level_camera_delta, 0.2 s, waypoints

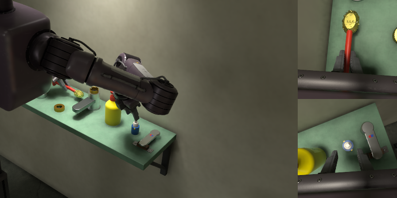R 12 865 1263, 30 92 26, 65 1 -76, 44. L -315 922 1541, 43 90 11, -48 32 -82, 12. Base. Camera 971, 5 53 85, 100 -9 0

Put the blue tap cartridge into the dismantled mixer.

R500500500 L497518508500497500488 B500500500
